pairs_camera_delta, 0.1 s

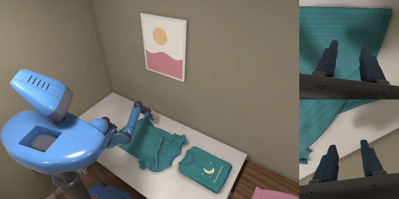R 21 170 1929, 54 54 64, -30 -59 75, 40. L -296 314 1822, 28 62 73, -65 -44 62, 40. Base. Camera 2286, -8 -77 -64

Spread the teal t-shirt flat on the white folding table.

R: position x=+0 y=+0 z=+0 rotation rx=+0.1 ry=+0.0 rz=+0.0 | base forward=+2 left=-4 turn_left=+4.7
